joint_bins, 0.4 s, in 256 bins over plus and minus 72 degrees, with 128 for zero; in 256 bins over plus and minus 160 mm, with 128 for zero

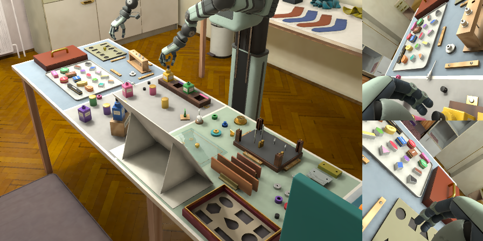R joints 154 54 -30 105 -4 5 -50, 431 -513 113, 0 0 -100, 98 -19 0, 37, tips 13 15 105, 20 64 105, 5 64 105, -9 33 55. L joints 109 7 59 113 42 28 -24, 434 -53 115, 0 0 -100, -83 56 0, 23, tips 13 -21 105, 20 -57 105, 6 -57 105, -8 -34 55. Torso joints 744. Base. Camera 1495 1325 942, -53 -64 -56, -77 64 0

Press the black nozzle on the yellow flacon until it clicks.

128 128 128 128 128 128 128 117 128 128 128 128 128 128 128 128 128 128 128 128 125 127 126 126 126 130 127 72 128 128 128 128 128 128 128 128 128 128 128 128 128 128 128 128
